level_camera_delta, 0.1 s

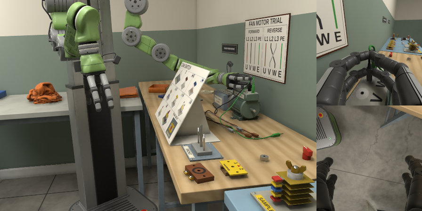R -191 186 812, 9 99 -3, 42 -7 -90, 126, tips 18 -74 147, 18 74 147, -18 74 147, -18 -74 147. L 406 211 1217, 48 0 -88, -88 3 -48, 0, tips 19 4 146, 18 -5 146, -18 -10 146, -18 11 146. Base. Camera 381, -1 24 97, 100 4 0

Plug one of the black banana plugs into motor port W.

R501500500r500500500 L500504500500500500523t500530504i500482504m500491498r500509498 B500500500
